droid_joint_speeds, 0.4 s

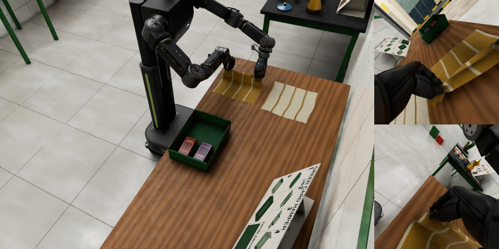R joints 62 21 -96 107 57 -46 3, 358 91 871, 1 0 -100, 6 100 0, 0, tips 13 30 106, 19 43 106, 3 42 107, -11 38 103, -23 40 92. L joints 50 25 -56 69 84 -69 -61, 553 84 870, 0 0 -100, -5 100 0, 0, tips 14 -31 105, 19 -42 105, 4 -41 106, -11 -39 102, -23 -40 92. Torso joints 780. Base. Camera 902 -1317 2075, -35 56 -75, 89 46 -7

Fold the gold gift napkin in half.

[0.01, 0.07, 0.00, 0.05, 0.02, 0.00, -0.03, 1.00, 0.000, 0.000, 0.000, 0.000, 0.000, 0.000, 0.000, 0.000, 0.000, 0.000, 0.000, 0.000, 0.000, 0.000, 0.000, 0.02, -0.04, -0.02, -0.01, -0.02, 0.01, 0.04, 1.00, 0.000, 0.000, 0.000, 0.000, 0.000, 0.000, 0.000, 0.000, 0.000, 0.000, 0.000, 0.000, 0.000, 0.000, 0.000, 0.000, 0.000, 0.000, 0.000]
